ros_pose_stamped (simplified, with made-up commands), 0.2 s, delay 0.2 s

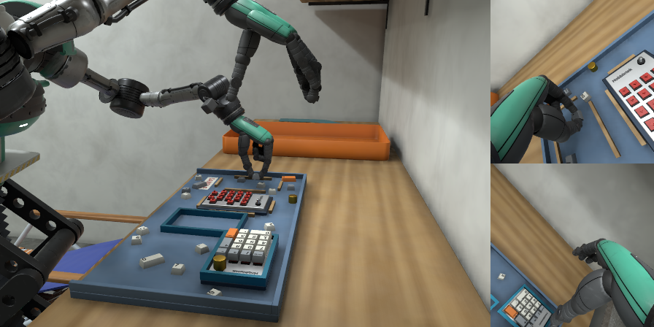R 565 -189 280, 0 0 -100, 100 0 0, 96, tips 15 -12 123, 21 106 124, 4 106 125, -13 107 122, -28 104 102. L 568 150 56, 1 0 -100, -96 27 -1, 1, tips 15 -35 124, 16 -60 125, 6 -44 67, -10 -40 58, -21 -40 53. Base. Camera 498 -824 347, 4 96 -27, 100 -5 -1
right_pose: {position: {x: 0.5654, y: -0.1889, z: 0.2796}, orientation: {x: -0.707, y: -0.707, z: 0.000, w: 0.000}}
right_gripper: {position: 0.0960}
right_thumb: {thumb_x: 0.0149, thumb_y: -0.0120, thumb_z: 0.1231}
right_index: {index_x: 0.0211, index_y: 0.1056, index_z: 0.1242}
right_middle: {middle_x: 0.0039, middle_y: 0.1063, middle_z: 0.1253}
right_ring: {ring_x: -0.0126, ring_y: 0.1067, ring_z: 0.1216}
right_little: {little_x: -0.0282, little_y: 0.1044, little_z: 0.1022}
left_pose: {position: {x: 0.5681, y: 0.1501, z: 0.0563}, orientation: {x: -0.605, y: 0.796, z: -0.003, w: 0.001}}
left_gripper: {position: 0.0014}
left_thumb: {thumb_x: 0.0150, thumb_y: -0.0354, thumb_z: 0.1239}
left_index: {index_x: 0.0157, index_y: -0.0595, index_z: 0.1249}
left_middle: {middle_x: 0.0063, middle_y: -0.0440, middle_z: 0.0666}
left_ring: {ring_x: -0.0096, ring_y: -0.0400, ring_z: 0.0585}
left_little: {little_x: -0.0211, little_y: -0.0397, little_z: 0.0531}
base: {forward: 0.0000, left: 0.0000, turn_left: 0.000}

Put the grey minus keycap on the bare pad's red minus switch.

right_pose: {position: {x: 0.5655, y: -0.1891, z: 0.2795}, orientation: {x: -0.707, y: -0.707, z: 0.000, w: 0.000}}
left_pose: {position: {x: 0.5426, y: 0.0539, z: 0.0745}, orientation: {x: -0.610, y: 0.793, z: -0.003, w: 0.001}}
left_gripper: {position: 0.0001}
left_thumb: {thumb_x: 0.0159, thumb_y: -0.0498, thumb_z: 0.1193}
left_index: {index_x: 0.0176, index_y: -0.0466, index_z: 0.1202}
left_middle: {middle_x: 0.0063, middle_y: -0.0451, middle_z: 0.0629}
left_ring: {ring_x: -0.0105, ring_y: -0.0417, ring_z: 0.0565}
left_little: {little_x: -0.0210, little_y: -0.0405, little_z: 0.0518}
